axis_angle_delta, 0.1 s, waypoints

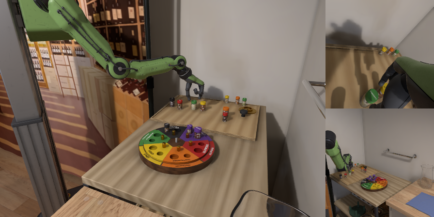R 657 -224 78, 0 -1 -100, 99 -16 0, 27, tips 15 17 124, 15 76 126, 6 43 74, -10 40 66. Base. Camera 52 -1063 444, 41 83 -38, 89 -45 -2

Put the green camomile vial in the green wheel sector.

position: 0.0 0.4 -1.2; rotation: -0.51 0.19 -0.84 1.0; gripper: 2.8; thumb: -0.1 0.0 0.0; index: 0.0 0.0 0.0; middle: 0.0 0.0 0.0; ring: 0.0 0.0 0.0
base: 0.0 0.0 0.0
